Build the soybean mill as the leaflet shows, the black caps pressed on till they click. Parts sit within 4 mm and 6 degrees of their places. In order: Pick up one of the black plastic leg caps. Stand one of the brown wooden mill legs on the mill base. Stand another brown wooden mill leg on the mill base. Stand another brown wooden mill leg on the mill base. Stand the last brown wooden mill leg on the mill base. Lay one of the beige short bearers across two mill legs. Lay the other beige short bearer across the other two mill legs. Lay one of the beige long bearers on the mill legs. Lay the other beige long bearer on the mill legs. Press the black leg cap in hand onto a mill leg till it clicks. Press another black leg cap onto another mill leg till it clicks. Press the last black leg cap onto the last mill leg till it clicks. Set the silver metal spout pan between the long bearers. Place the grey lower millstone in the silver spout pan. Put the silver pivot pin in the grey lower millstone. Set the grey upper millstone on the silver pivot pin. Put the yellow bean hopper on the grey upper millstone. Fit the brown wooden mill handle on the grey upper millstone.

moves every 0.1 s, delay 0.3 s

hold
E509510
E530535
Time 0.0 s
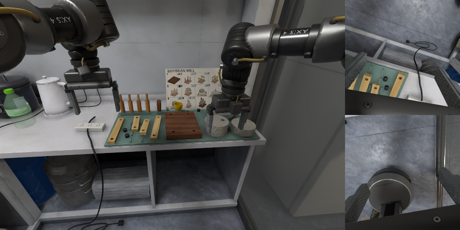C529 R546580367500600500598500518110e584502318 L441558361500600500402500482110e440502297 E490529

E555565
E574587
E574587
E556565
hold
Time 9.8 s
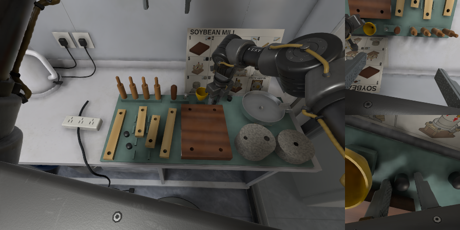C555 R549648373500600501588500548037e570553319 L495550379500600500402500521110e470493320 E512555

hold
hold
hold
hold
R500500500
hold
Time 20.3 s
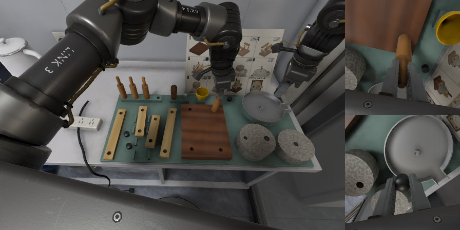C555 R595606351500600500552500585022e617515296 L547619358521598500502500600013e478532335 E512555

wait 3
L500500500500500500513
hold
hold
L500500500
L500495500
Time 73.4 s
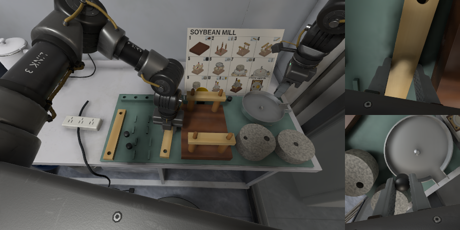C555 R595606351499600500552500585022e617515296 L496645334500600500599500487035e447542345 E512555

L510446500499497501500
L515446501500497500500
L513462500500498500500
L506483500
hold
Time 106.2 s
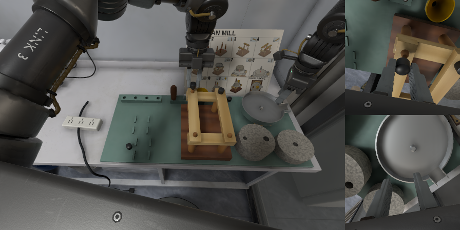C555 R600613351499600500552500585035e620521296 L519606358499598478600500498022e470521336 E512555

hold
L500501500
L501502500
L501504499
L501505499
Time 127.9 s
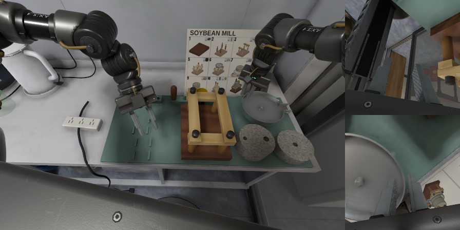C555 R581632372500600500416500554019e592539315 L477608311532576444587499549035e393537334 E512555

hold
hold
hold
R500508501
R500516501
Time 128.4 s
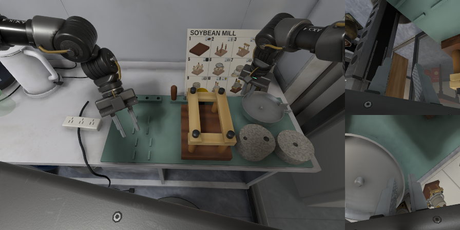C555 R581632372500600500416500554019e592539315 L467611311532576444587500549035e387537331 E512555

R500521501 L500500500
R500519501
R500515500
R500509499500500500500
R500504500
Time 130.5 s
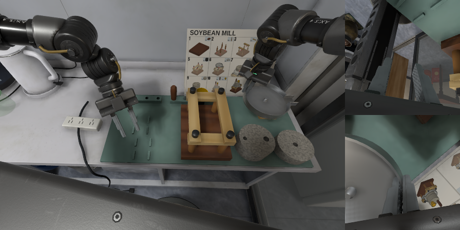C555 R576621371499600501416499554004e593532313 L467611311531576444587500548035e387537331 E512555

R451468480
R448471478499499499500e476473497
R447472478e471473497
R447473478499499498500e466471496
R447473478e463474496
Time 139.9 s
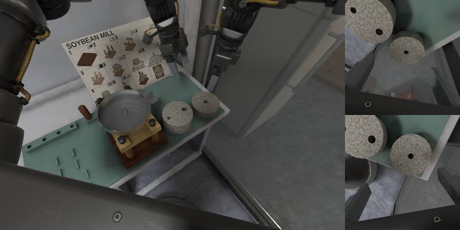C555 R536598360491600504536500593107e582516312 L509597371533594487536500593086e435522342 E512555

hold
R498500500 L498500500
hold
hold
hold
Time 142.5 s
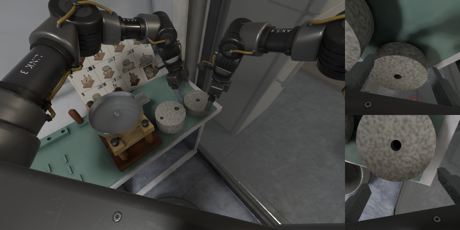C555 R540634364492600503536500593107e581540318 L513634375533593487536500593086e445547346 E512555

R496507501 L504507498
R493502503500500500500 L507502496
R492499503 L508500496
R490499503 L509500496
L510500496
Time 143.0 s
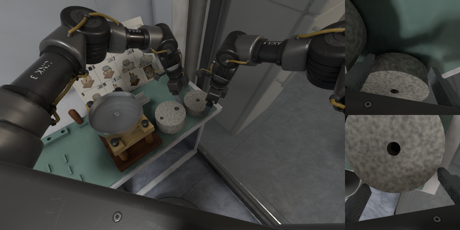C555 R540641364492600503536500593098e580545318 L514641374533593487536501593076e447551345 E512555

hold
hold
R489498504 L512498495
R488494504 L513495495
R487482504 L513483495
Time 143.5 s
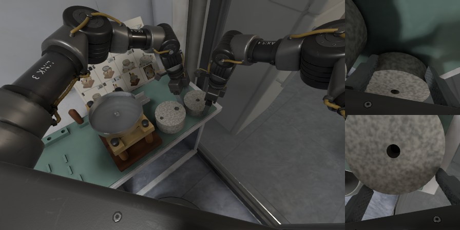C555 R540641365494600502536500593100e577545319 L514641375531594487535501594076e448551346 E512555

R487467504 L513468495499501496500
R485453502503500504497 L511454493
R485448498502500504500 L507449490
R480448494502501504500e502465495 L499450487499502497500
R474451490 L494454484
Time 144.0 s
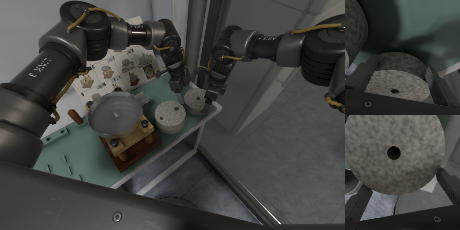C555 R539635364495600501537501593108e577539317 L515634374530594487536501593077e447544344 E512555

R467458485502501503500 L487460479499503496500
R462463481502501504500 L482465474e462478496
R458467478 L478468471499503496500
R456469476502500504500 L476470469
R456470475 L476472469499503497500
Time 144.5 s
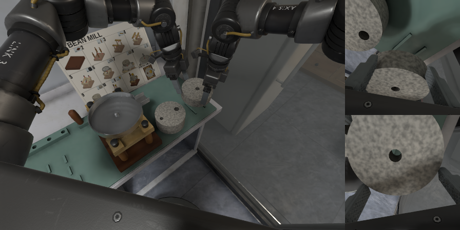C555 R532615359495600502539500592109e576526315 L508614369531594487537500593077e433532344 E512555

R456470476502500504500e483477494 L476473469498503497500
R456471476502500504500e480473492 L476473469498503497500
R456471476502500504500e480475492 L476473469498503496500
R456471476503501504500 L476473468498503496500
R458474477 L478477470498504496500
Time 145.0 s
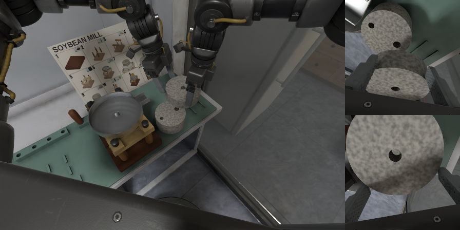C555 R516602346495600501541501591109e569516313 L492602357530594487539500592077e413523339 E512555

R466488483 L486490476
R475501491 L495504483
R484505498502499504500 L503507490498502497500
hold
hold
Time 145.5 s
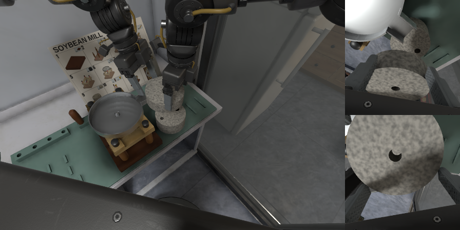C555 R502595335496600502544500590108e561512312 L478594346530594486541500591078e399522333 E512555

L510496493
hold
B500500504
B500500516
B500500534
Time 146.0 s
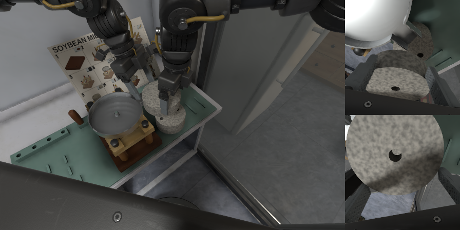C555 R500597334496600501544501590108e559513312 L477597345530594486541501591078e398522333 E512555

R487494502 L507497494 B500500550
R486494502 L505496493 B500500560
B500500565
B500500563
B500500557
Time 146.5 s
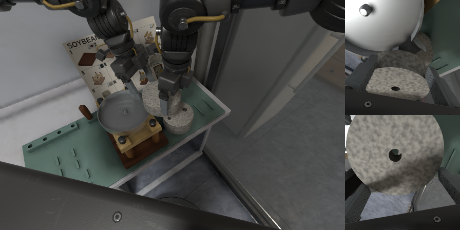C555 R500597334496600501544501590108e556513313 L477597345530594486541501591078e395522330 E512555

B500500544
B500500530
B500500513
R493495503 L513497495
hold
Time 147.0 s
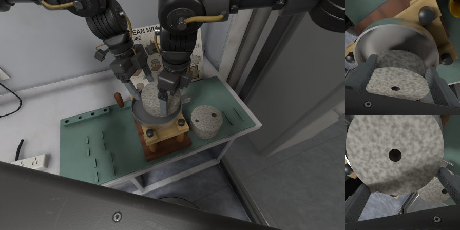C555 R500597334496600501543501590108e559513312 L477597345530594486540501591078e397522332 E512555

hold
hold
hold
R488497502503499502500 L507501494499502494500
R487501502502499501500 L507505494498502493500
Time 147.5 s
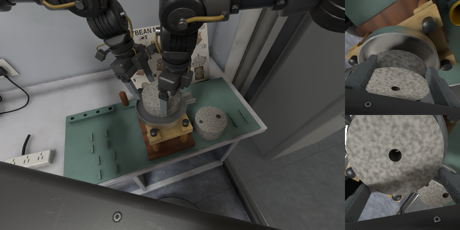C555 R500597334496600501544501590108e559513312 L477597345530594486541501591078e398522333 E512555

R487502502 L507506494
R488502503 L507505494498502495500
R490503503 L509504494
R491503502 L511505494
R491503503503499504500 L511505494
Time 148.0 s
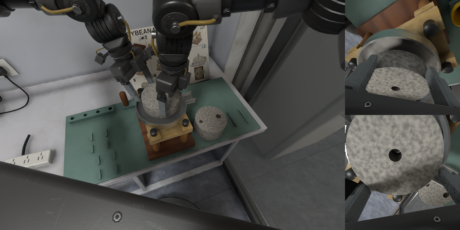C555 R499599334499600501544500590108e556514312 L476599345533593486541500591078e396525333 E512555

R490503503 L509505495
R489503503 L509505495
R489503503 L509504495
L510501494
L510500494
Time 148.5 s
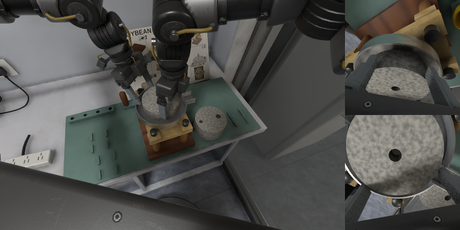C555 R499603334499600501544500590108e556517313 L476604345533593486541500591078e396528333 E512555

hold
R490498503
hold
R491498503 L509500495
R492498502 L507500496
R493499502 L506500496
R494499502 L504500497
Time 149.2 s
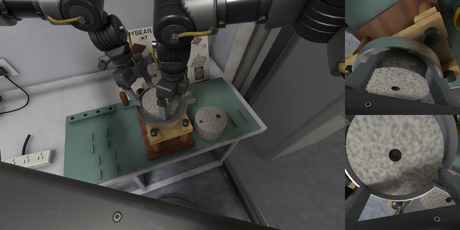C555 R499604334498600501544500590108e556517313 L476604345533593485541500591078e395529334 E512555

R495499502 L503500498
R496499501 L501499499
R496499501 L500499500500502498507
R498499501 L499499500
R498492501501500502503 L498492500
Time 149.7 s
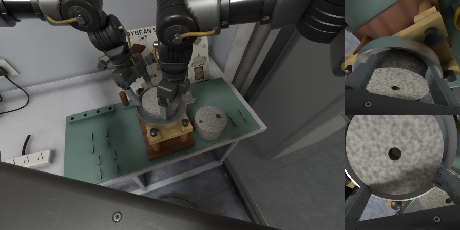C555 R499604334497600502543500590106e557517314 L475604346534593485541500591077e394529333 E512555

R498480501 L498481501
R505468504501500501500e507473490 L495473506502505502481
R518464510e515466486 L488472516507515508500
R536476515e527475489 L481484528511522513465
R549492521 L476505539512524515500e532475505
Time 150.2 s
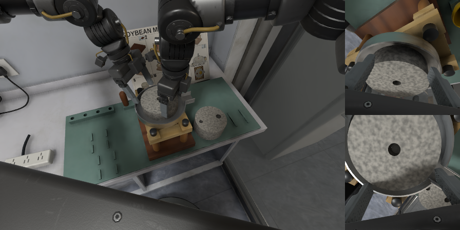C555 R500598335496600503543499590107e559513312 L475598346534593484544499590085e394526332 E512555

R555504525 L474525545512524516463e532486508
R554508527 L473536544512524516500e531497510
R554508526 L475543537510520513491e524510512
R554507524 L481548527506511507500e513523512
R554507524 L487553519e506531512
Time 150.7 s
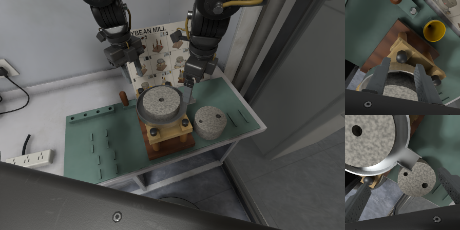C555 R522593345495600503543499590107e575507309 L463602364507600494576498565031e408516335 E512555

R553507524 L492556511
R546507522 L496551506
R535506516 L499539501
R521503509 L500523500
L500510499501500500500
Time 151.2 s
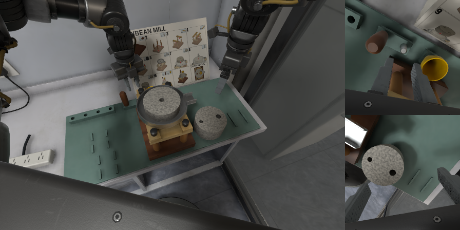C555 R548597357495600503543500590107e589511308 L457627373500600499582501557030e413530341 E512555

R502500500
hold
R500500500
L500501499
L501509499
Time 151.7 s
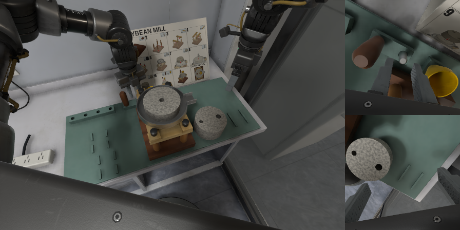C555 R554598360495600503543499590107e591512308 L457633373500600500582500557030e413534342 E512555

L501517499
L501521500501501501500
L500520501
L500515500500500500500
L500510499
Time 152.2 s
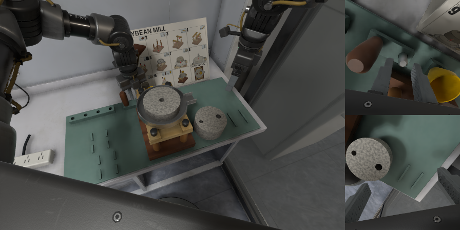C555 R553598360495600503543499590107e591512308 L458639373500600500582500557030e414538343 E512555

hold
L500501500
hold
L500500500500500500470
hold
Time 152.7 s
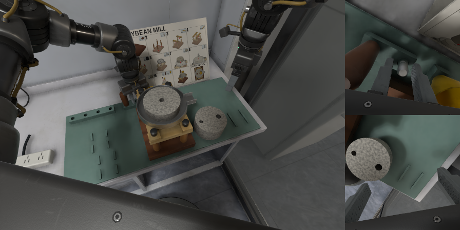C555 R553598360495600503543499590107e591512308 L458643373500600500582500557030e415541343 E512555

hold
hold
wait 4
L500487500
L500472500e497480497
L501455500e495467494
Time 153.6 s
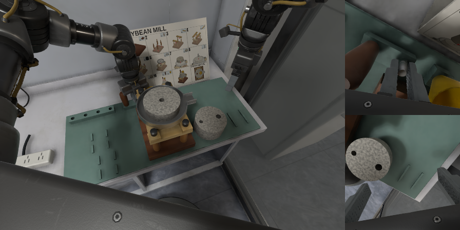C555 R553598360495600503543499590107e591512308 L458643373500600500582500557015e415541343 E512555

L501446498
L502441497
L505441494
L511443488
L518447482
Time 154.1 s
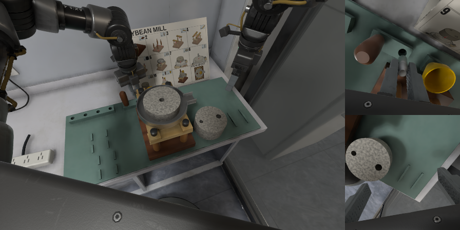C555 R553598360495600503543499590107e591512308 L458625373500600500582500557015e412527340 E512555

L525452475e511465490
L530458469e517461488
L534464464e520464488
L536469462e521472490
L537473461
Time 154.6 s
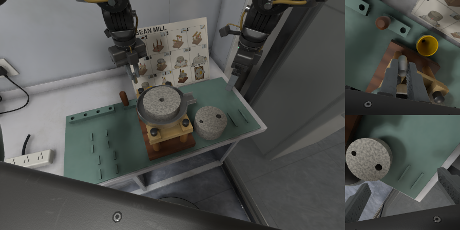C555 R553598360495600503543499590107e591512308 L466599365500600500582500557015e416509334 E512555

L537477461
L534493463
L531511467
L519523480
L509523491
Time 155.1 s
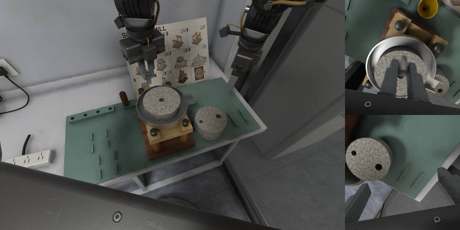C555 R553598360495600503543499590107e591512308 L483585346500600500582500557015e427499331 E512555

L502515498
hold
hold
hold
hold
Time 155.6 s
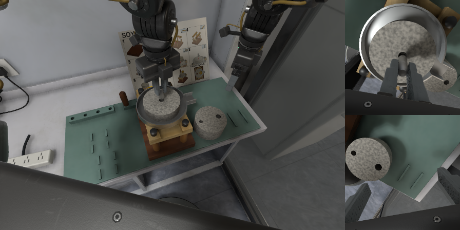C555 R553598360495600503543499590107e591512308 L490594339500600500582500557015e432504334 E512555

L500501501499500499500
L499502501497500498500
L499503501497500497500
L500504500498500498500
L500506500e500502501
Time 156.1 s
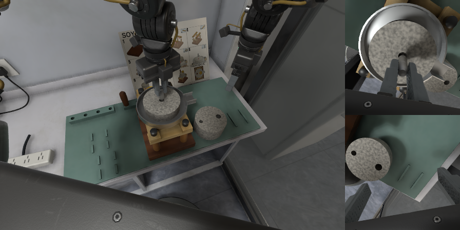C555 R553598360495600503543499590107e591512308 L490594339501600498582500557015e431505335 E512555

L500506500
L500506500
L500506499
L500506499
L500506500
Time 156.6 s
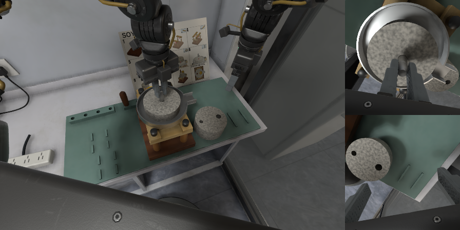C555 R553598360495600503543499590107e591512308 L490596339503600496582500557015e430507336 E512555

L500505500
L500505500
L500506500
L500506500
L500504500
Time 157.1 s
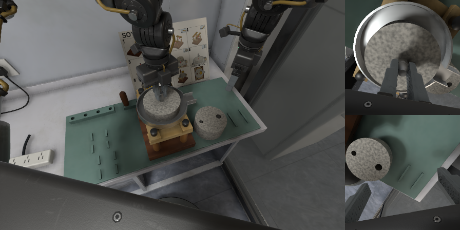C555 R553598360495600503543499590107e591512308 L490600339503600496582500557015e430509337 E512555

hold
hold
L500500499500500500513
hold
hold
L500500500
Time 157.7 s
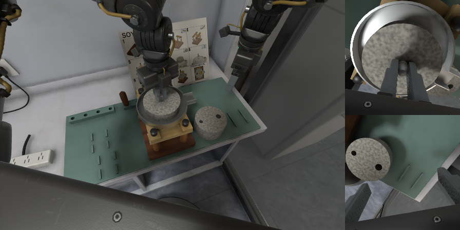C555 R553598360495600503543499590107e591512308 L490602339503600496582500557015e431510337 E512555

R500500500500500500495
R497506499497506501500 L500491500
R492514498493514503488 L500477500501501500520
R486524496488523505500 L510466498504506499500
R481531496484531507492 L523463494509513497518
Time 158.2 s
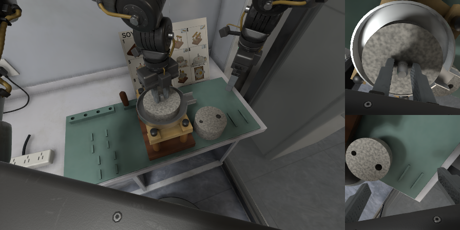C555 R553599360495600502545501589102e590513308 L490601339503600496582500557028e430510337 E512555

R479536495481536508500 L538478489511516497500e528478488
R478537496481537509493 L548501486511516497512e543491494
R478537496481537509500 L554518484509514497500
R478536498482536508500 L556524484509513497513
R483531498485528506500 L554527484509513497500
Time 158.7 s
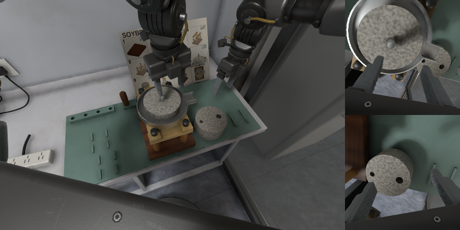C555 R544613358479596482581528552080e585531316 L503589336507599509591490539072e440499332 E512555

R489524499491517504500 L551529484509513497510
R494515499496508503500 L547535485508513497500e553522494
L542542487508512497500
L532548491506508498500
R500500500 L522553493
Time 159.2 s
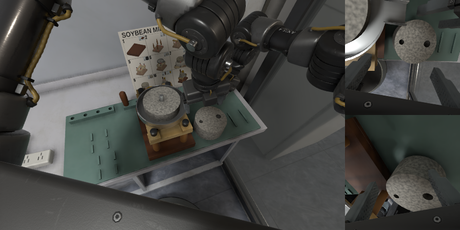C555 R537628357461588474590542508080e583548318 L529603328515597521597482516095e468508331 E512555

L512548496
L504537498
L500521500
L499509500500500499500
hold
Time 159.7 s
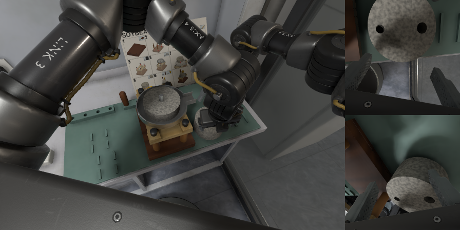C555 R536628357460588474590543507080e583548317 L540626325517595524598480508095e483525331 E512555

hold
L500500500
R500502500 L500502500
R500507499500500499500 L501507500
R501514499 L501514500
R501520499 L500520501
